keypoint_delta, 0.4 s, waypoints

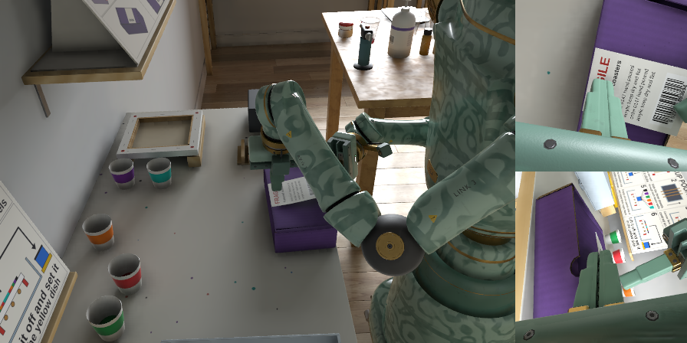R 112 583 724, -56 9 -82, -15 -99 -1, 0. L 16 570 715, -5 98 20, 100 3 9, 0. Base. Camera 1456, -2 60 80, 100 4 0

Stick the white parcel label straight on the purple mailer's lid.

R500500500501504499500495499 L500516499505500501496499500 B500500500
